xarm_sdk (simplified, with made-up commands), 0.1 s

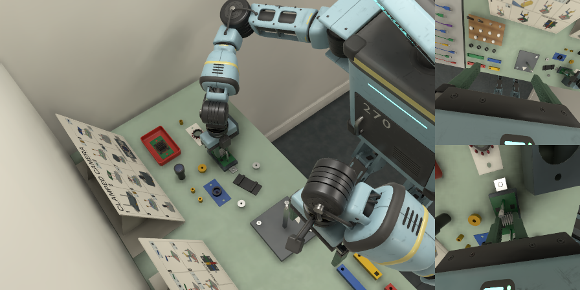R 400 -374 42, 0 0 -100, -100 0 0, 23. L 485 116 406, 0 0 -100, 0 -100 0, 110. Base. Camera 761 294 1208, -26 -50 -83, -81 58 -9
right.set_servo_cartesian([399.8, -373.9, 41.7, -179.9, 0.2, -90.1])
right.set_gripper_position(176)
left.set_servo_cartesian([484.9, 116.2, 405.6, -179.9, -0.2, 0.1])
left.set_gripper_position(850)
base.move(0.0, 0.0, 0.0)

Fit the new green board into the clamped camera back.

right.set_servo_cartesian([399.3, -373.7, 41.0, -179.9, 0.4, -90.0])
right.set_gripper_position(83)
left.set_servo_cartesian([485.2, 116.1, 405.3, -179.9, -0.2, 0.1])
base.move(-0.1, 0.0, 0.0)
